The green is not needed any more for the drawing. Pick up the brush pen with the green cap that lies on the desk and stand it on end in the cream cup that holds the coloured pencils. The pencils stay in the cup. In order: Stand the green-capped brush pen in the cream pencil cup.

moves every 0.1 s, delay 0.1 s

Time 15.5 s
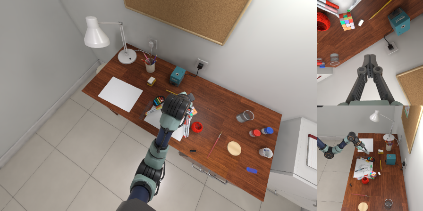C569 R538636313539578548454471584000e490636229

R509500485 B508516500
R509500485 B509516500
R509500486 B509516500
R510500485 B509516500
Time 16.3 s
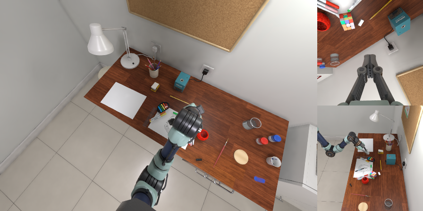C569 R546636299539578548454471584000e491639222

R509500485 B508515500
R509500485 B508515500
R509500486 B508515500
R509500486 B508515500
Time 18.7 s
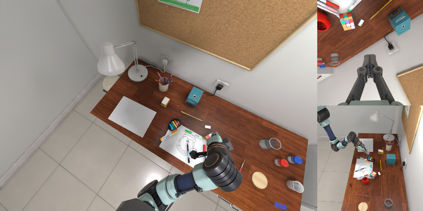C569 R565636267539578548454471584000e494641208

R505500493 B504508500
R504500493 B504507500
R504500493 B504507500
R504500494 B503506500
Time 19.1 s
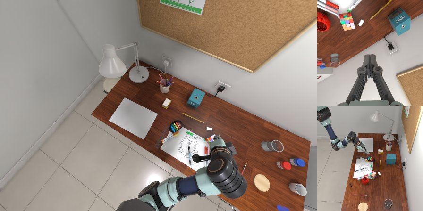C569 R567636263539579548454471584000e495641207

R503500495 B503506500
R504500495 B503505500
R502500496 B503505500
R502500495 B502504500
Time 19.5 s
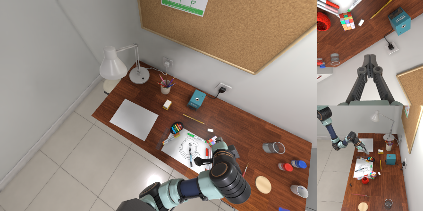C569 R569636261539579548454471584000e495641207

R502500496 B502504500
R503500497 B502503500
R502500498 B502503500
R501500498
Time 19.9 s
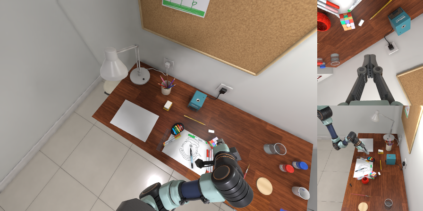C569 R570636259539579548454471584000e496641206

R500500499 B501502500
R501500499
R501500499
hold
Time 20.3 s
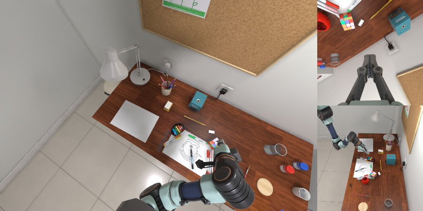C569 R570636259539579548454471584000e496641206

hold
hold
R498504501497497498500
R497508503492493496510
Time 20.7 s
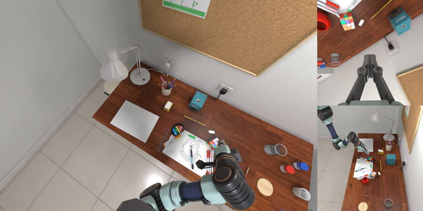C569 R570636258539579548454471584000e496641206

R494513505487488493507
R493516507483484491508
R491519507481482490500
R491520508480481489506
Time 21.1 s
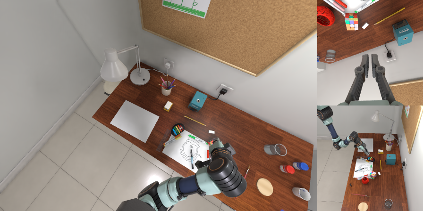C569 R568641260539583540438491578004e494641207

R491520507480481488500
R491521508480481488503
R491520508480481489500
R491520507480481490503
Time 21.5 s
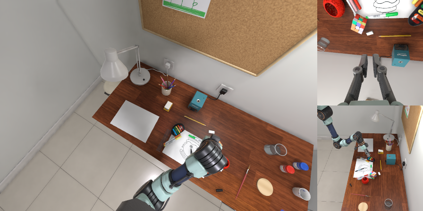C569 R564650264544586526420524555013e489642208

R492520508480480490500
R491520508480481491504
R491520508479481492500
R491520508479481494503
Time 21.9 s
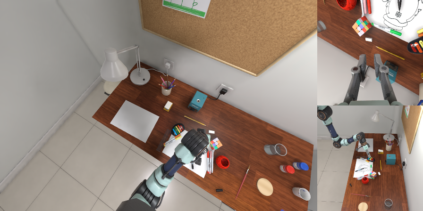C569 R561659267551585513414548518020e485643208

R491521508478480496500
R491521507477481498503
R491521507477482499500
R491521508477482500503
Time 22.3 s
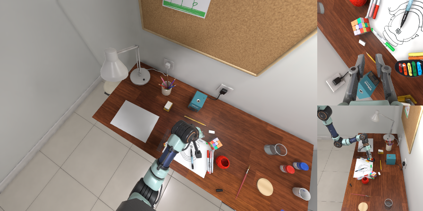C569 R557668271554584499418552476026e484643211

R491521508477482501500
R491521508476482501503
R491521508477482500500
R491521508477482500503
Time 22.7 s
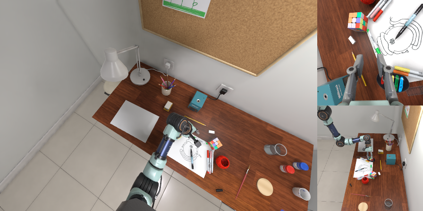C569 R553678274556582484430536438032e485641217

R491520507477482501500
R492518507479484501500
R494514506484487500500
R496510504490491500500
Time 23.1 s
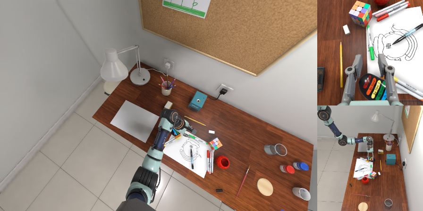C569 R549686278561574472450509414035e485639223

R498505502495496501500
hold
R500500500500500500500
hold
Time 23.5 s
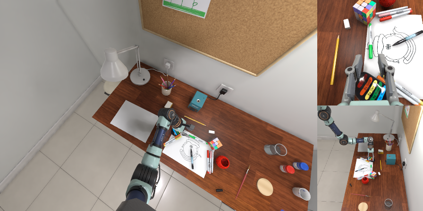C569 R548689279563572470457500410035e485639225

R501501499
R504506498
R508512496500500500494
R512517493500501500500
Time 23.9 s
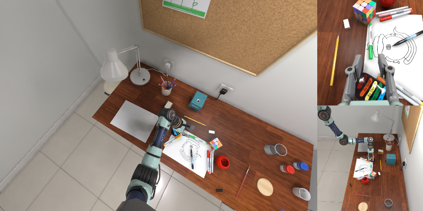C569 R549690278563572470457500410035e485639225

R514521493500501500494
R513521494
R509518496501500500500
R505516497
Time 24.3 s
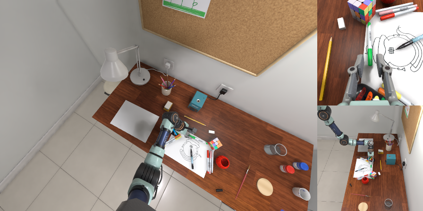C569 R555699275562572469456499410028e488638226

R503513498
R501507499
hold
hold
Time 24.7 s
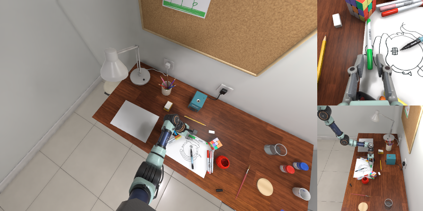C569 R556704274563572469456500410028e489638227

R500500500500500500490
R500500500500500500490
R500500500500500500490
hold
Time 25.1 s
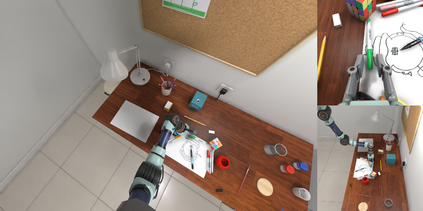C569 R556704274563572469456500410028e489638227

hold
hold
hold
R500500500500500500490
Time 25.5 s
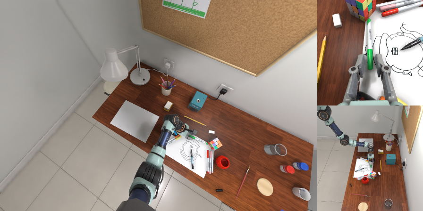C569 R556704274563572469456500410020e489638227

R500500501500500500491
R500500500500500500494
R500500500500500500494
R500500500500500500494
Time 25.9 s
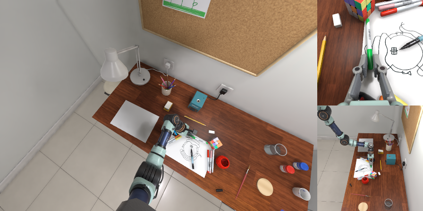C569 R556704274563572469456500410012e489638227

R500500500
hold
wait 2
R497493500
R494484499
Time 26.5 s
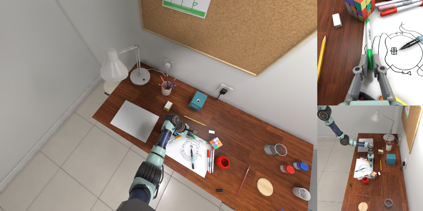C569 R556704274563572469456500410012e489638227

R494474499
R495466500501501500500
R494459507505505501500
R491454515509510502500
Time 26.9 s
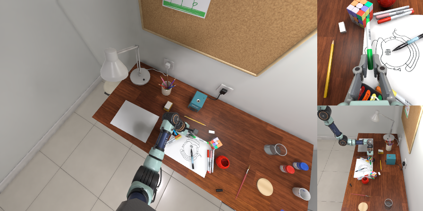C569 R553691274562573470455502411012e486639223

R487456527515515502500
R484463534519519503500
R483468536521520504500
R483468538523521504500
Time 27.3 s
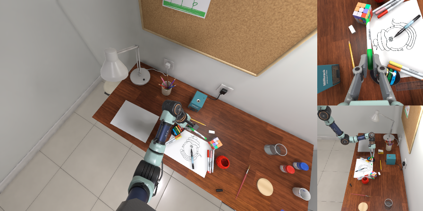C569 R547674286553581476435520426012e488637229

R484470537522521504500
R484470537522521504500
R483470537522520504500
R483471537523520504500
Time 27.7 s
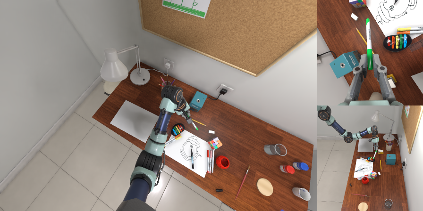C569 R541660302543590490416536459012e490632238

R484472537523520504500
R484474536522519504500
R483474538522520504500
R485476537522520504500
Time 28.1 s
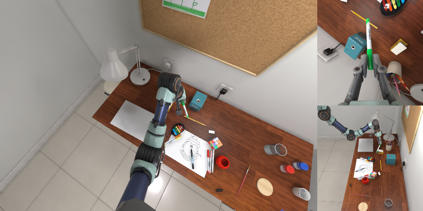C569 R533648318538592508408539499012e490627246

R485477536523520504500
R485479535522520503500
R485479536522520503500
R486480536522519503500
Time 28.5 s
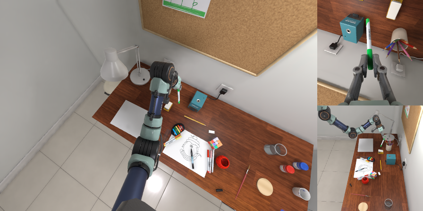C569 R527639335540588526412528539012e489623252

R485483536523519504500
R484487535523520504500
R484494535522520503500
R484502533520517502500
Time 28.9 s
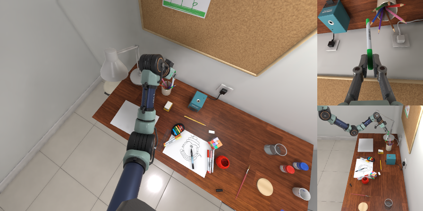C569 R521632350546579541428505569012e484619257

R486507526516513502500
R489509518512509502500
R495506509506505501500
hold
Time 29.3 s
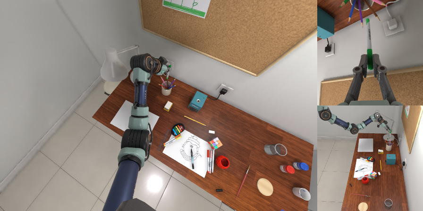C569 R515634361552571548442488581012e480617260

hold
hold
hold
R500508500499499499500
R500518500498497498500
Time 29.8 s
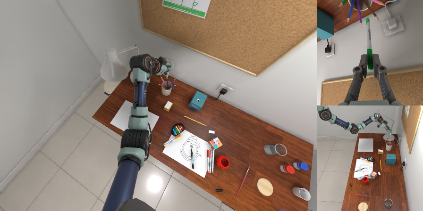C569 R515635361552570548442488581012e479617260

R500527500497496497500
R500532501497496497500
R500536501497496497500
R499535500497496498500
